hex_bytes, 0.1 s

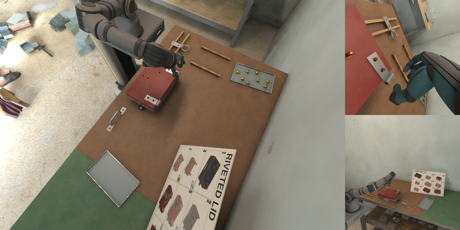R 25 594 431, 27 95 -14, 45 0 89, 21, tips 14 16 91, 14 62 91, 5 37 62. Base. Camera 702, -1 94 35, 100 1 0

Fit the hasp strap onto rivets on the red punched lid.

7F37FF80C800800800BD48008008008008008008008008007D07FD800
